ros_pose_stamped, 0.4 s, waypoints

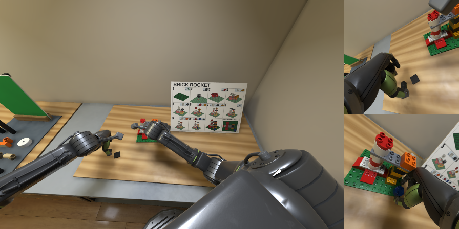R 484 -202 46, 0 2 -100, 71 -70 -1, 25, tips 15 18 124, 15 74 125, 7 44 67, -10 41 59, -22 40 53. L 519 46 106, -1 0 -100, -97 24 1, 27, tips 16 -17 106, 16 -76 107, 7 -43 74, -10 -40 66, -21 -39 59. Base. Head -31 46. Camera 92 -42 662, 59 -36 -72, -52 -86 0
right_pose: {position: {x: 0.4843, y: -0.2023, z: 0.0463}, orientation: {x: -0.923, y: -0.386, z: -0.003, w: 0.008}}
right_gripper: {position: 0.0251}
right_thumb: {thumb_x: 0.0149, thumb_y: 0.0185, thumb_z: 0.1243}
right_index: {index_x: 0.0149, index_y: 0.0735, index_z: 0.1254}
right_middle: {middle_x: 0.0068, middle_y: 0.0436, middle_z: 0.0669}
right_ring: {ring_x: -0.0097, ring_y: 0.0414, ring_z: 0.0586}
right_little: {little_x: -0.0216, little_y: 0.0401, little_z: 0.0527}
left_pose: {position: {x: 0.5191, y: 0.0463, z: 0.1063}, orientation: {x: 0.617, y: -0.787, z: -0.001, w: 0.003}}
left_gripper: {position: 0.0272}
left_thumb: {thumb_x: 0.0158, thumb_y: -0.0175, thumb_z: 0.1065}
left_index: {index_x: 0.0162, index_y: -0.0758, index_z: 0.1073}
left_middle: {middle_x: 0.0065, middle_y: -0.0435, middle_z: 0.0739}
left_ring: {ring_x: -0.0100, ring_y: -0.0403, ring_z: 0.0657}
left_little: {little_x: -0.0215, little_y: -0.0393, little_z: 0.0591}
base: {forward: 0.0000, left: 0.0000, turn_left: 0.000}
head: {pan: -0.545, tilt: 0.801}

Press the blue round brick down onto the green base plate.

right_pose: {position: {x: 0.4861, y: -0.2040, z: 0.0655}, orientation: {x: -0.923, y: -0.386, z: -0.004, w: 0.008}}
right_gripper: {position: 0.0323}
right_thumb: {thumb_x: 0.0149, thumb_y: 0.0145, thumb_z: 0.1244}
right_index: {index_x: 0.0149, index_y: 0.0797, index_z: 0.1254}
right_middle: {middle_x: 0.0063, middle_y: 0.0437, middle_z: 0.0723}
right_ring: {ring_x: -0.0097, ring_y: 0.0403, ring_z: 0.0651}
right_little: {little_x: -0.0210, little_y: 0.0392, little_z: 0.0591}
left_pose: {position: {x: 0.5193, y: 0.0466, z: 0.1062}, orientation: {x: 0.617, y: -0.787, z: -0.001, w: 0.003}}
left_gripper: {position: 0.0274}
left_thumb: {thumb_x: 0.0150, thumb_y: -0.0173, thumb_z: 0.1068}
left_index: {index_x: 0.0159, index_y: -0.0760, index_z: 0.1073}
left_middle: {middle_x: 0.0065, middle_y: -0.0434, middle_z: 0.0736}
left_ring: {ring_x: -0.0101, ring_y: -0.0405, ring_z: 0.0657}
left_little: {little_x: -0.0210, little_y: -0.0394, little_z: 0.0589}
head: {pan: -0.542, tilt: 0.801}
